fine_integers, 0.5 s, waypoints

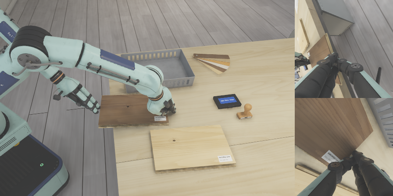R 551 -740 22, 38 -6 -92, 92 -10 39, 0, tips 0 27 171, 15 34 191, -15 35 192. L 392 -436 11, 20 -61 -77, -24 73 -64, 0, tips 0 -21 172, 15 -26 191, -15 -21 191. Camera -46 -1057 777, 59 41 -70, 57 -82 1
55059,-73975,2211,20946,18742,3591,0,0,2684,17070,1517,3408,19140,-1517,3497,19196,39245,-43629,1129,-4551,28199,-10203,0,0,-2103,17237,1517,-2635,19127,-1517,-2139,19099

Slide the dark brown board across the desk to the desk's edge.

55013,-73458,1593,16983,23092,4736,0,0,3962,16140,1517,-1498,17847,-1517,2131,18962,39150,-43690,1036,-6647,27338,-9927,0,0,-4200,15483,1517,-1901,19031,-1517,-629,18791
